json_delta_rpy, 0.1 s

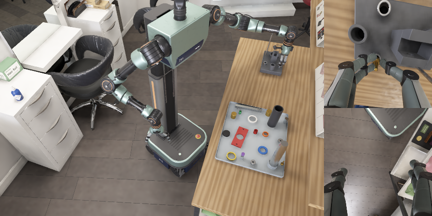R 159 -338 747, 0 0 -100, 64 77 0, 126, tips 0 -75 146, 12 74 147, -12 74 147. L 434 629 915, 1 -1 -100, -49 87 -2, 5, tips 0 12 145, 12 -10 146, -12 -10 146. Base. Camera 870 -899 2129, -48 42 -77, 71 70 -6

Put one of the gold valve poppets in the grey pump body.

{"left": {"position": {"x": -0.1, "y": -0.4, "z": -2.3}, "rotation": {"roll": 0.2, "pitch": 0.0, "yaw": 0.0}, "grip": 0.00}}
